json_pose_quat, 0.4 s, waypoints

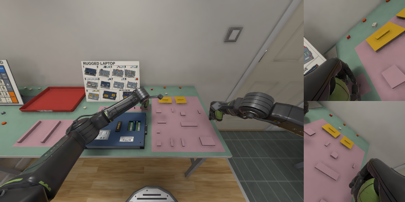R 431 -304 908, -1 1 -100, 100 -1 -1, 0, tips 21 44 80, 17 46 124, 6 43 75, -10 41 66, -23 39 59. L 622 38 795, 0 1 -100, -100 0 0, 0, tips 18 -35 106, 19 -54 108, 7 -43 69, -10 -41 61, -22 -40 55. Base. Head 0 42. Camera 106 -2 1322, 74 0 -67, 0 -100 0
{"right": {"position": [0.431, -0.304, 0.908], "rotation": [0.005, -0.711, -0.703, 0.001], "gripper": 0.000, "thumb": [0.021, 0.044, 0.080], "index": [0.017, 0.046, 0.124], "middle": [0.006, 0.043, 0.075], "ring": [-0.010, 0.041, 0.066], "little": [-0.023, 0.039, 0.059]}, "left": {"position": [0.622, 0.038, 0.795], "rotation": [0.001, -0.708, 0.707, 0.005], "gripper": 0.000, "thumb": [0.018, -0.035, 0.106], "index": [0.019, -0.054, 0.108], "middle": [0.007, -0.043, 0.069], "ring": [-0.010, -0.041, 0.061], "little": [-0.022, -0.040, 0.055]}, "base": [0.000, 0.000, 0.000], "head": [0.000, 0.734]}

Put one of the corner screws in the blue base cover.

{"right": {"position": [0.430, -0.304, 0.908], "thumb": [0.021, 0.044, 0.081], "index": [0.017, 0.048, 0.125], "middle": [0.006, 0.044, 0.075], "ring": [-0.010, 0.040, 0.067], "little": [-0.022, 0.038, 0.060]}, "left": {"position": [0.617, 0.040, 0.818], "thumb": [0.018, -0.037, 0.105], "index": [0.019, -0.052, 0.107], "little": [-0.021, -0.040, 0.056]}}
